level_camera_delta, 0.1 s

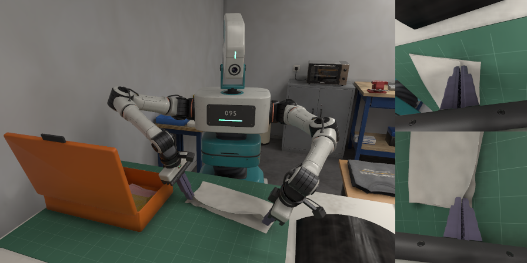R -38 601 939, 32 93 19, -52 34 -79, 2. L 221 601 786, -19 85 50, -51 35 -79, 2. Base. Camera 629, 0 34 94, 100 1 0

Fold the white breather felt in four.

R500502500500500500498 L500501500500500500502 B500500500
